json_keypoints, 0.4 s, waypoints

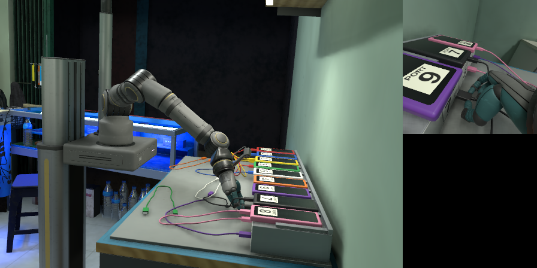R 588 -353 877, 55 -3 -83, -12 -99 -4, 6, tips 10 26 90, 15 52 93, 5 38 53. Base. Camera 617 -1346 1250, -16 97 -17, 98 17 6
{"arm": {"points": [521.4, -349.7, 976.4, 589.5, -340.3, 877.1, 586.4, -366.4, 876.0], "thumb": [10.5, 25.6, 90.1], "index": [14.8, 51.6, 93.1], "middle": [5.4, 37.5, 53.2]}, "base": [0.0, 0.0, 0.000]}

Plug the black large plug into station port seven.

{"arm": {"points": [515.5, -354.9, 979.3, 575.5, -337.3, 875.6, 576.1, -369.9, 875.6], "thumb": [12.8, 22.1, 90.0], "index": [14.3, 57.6, 92.0], "middle": [5.4, 36.5, 58.8]}, "base": [-0.2, 0.1, 0.000]}
